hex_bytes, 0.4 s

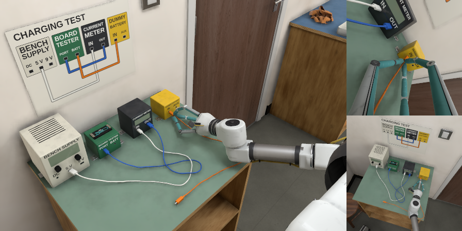R 4 757 916, -65 32 69, 52 -48 71, 3, tips 0 -9 199, 7 4 198, -7 4 199. Camera 1593, -1 64 77, 100 1 0

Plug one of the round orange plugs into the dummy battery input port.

8188137F5800800800FFF800800800800800800800800800
